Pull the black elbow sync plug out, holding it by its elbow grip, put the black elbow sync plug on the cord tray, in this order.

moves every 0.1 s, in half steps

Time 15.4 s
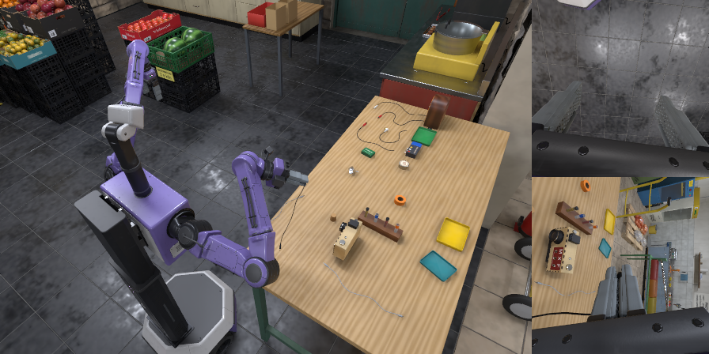C545 R526712448591542502542409501006e484737378 L360708598500600500425500566094e362680517

B550499490
B556499488
B562499488
B566499489
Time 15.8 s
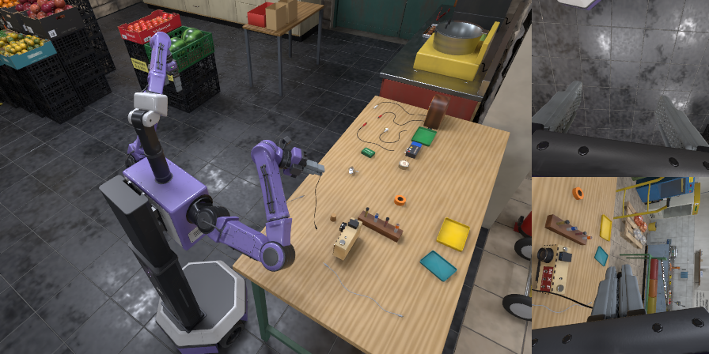C545 R542712461591542498542409499006e497737392 L381708617500600500427500569094e380680535

B569499487
B571499486
B572499486
B573499486
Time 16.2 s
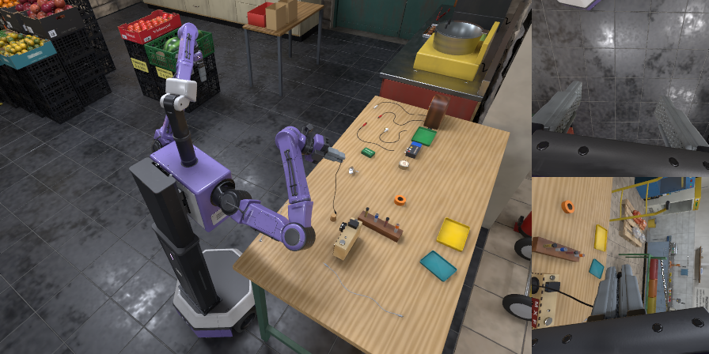C545 R563712476590542495542409498006e515737409 L409708638500600500430500572094e404680556

B573499486
B571499486
B569499487
B566499487
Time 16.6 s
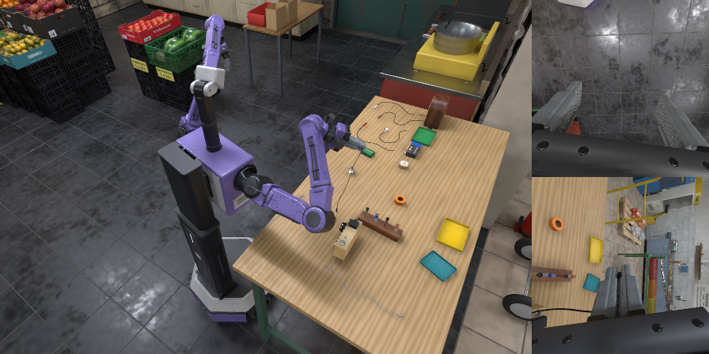C545 R585712490590542491542409496006e533737425 L437708659500600500433500574094e429680577

B562499488
B556500489
B551500491
B544500491
